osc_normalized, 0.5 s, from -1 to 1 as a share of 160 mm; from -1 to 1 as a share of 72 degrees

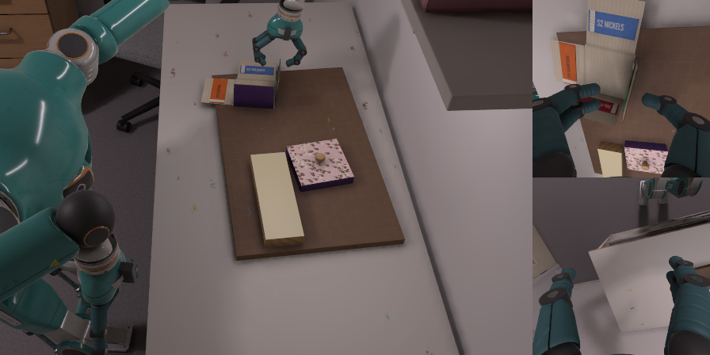R 336 -351 265, 0 0 -100, 0 100 0, 126, tips 0 -75 146, 12 74 147, -12 74 147. L 518 492 119, -17 -3 -99, 97 18 -17, 53, tips 0 36 134, 12 -34 135, -12 -35 135. Base. Camera 584 -793 1106, -4 66 -75, 99 10 4

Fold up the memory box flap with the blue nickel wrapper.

[0.000, 0.000, 0.000, 0.000, 0.000, 0.000, -1.00, 0.000, 0.000, 0.000, 0.000, 0.000, 0.000, 0.000, 0.000, 0.000, -0.192, 0.378, 0.043, -0.048, 0.063, 0.633, 0.13, 0.000, 0.000, 0.000, 0.000, 0.000, 0.000, 0.000, 0.000, 0.000, 0.000, 0.000, 0.000]
